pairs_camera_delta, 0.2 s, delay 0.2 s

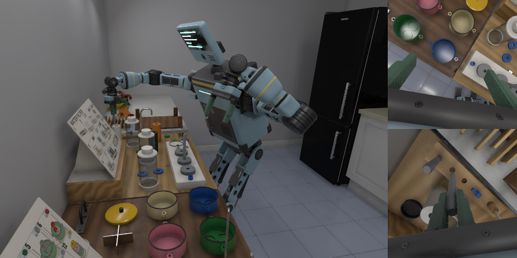R -541 -109 1678, -3 94 34, 39 -30 87, 14. L 86 -51 961, -39 92 9, -53 -30 80, 110. Base. Camera 654, 1 -94 -33

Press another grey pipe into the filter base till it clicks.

R: position x=+69 y=-43 z=-42 rotation rx=+0.0 ry=+0.1 rz=-0.2 grip=-7 | L: position x=+0 y=+1 z=+0 | base forward=+0 left=+0 turn_left=+0.0
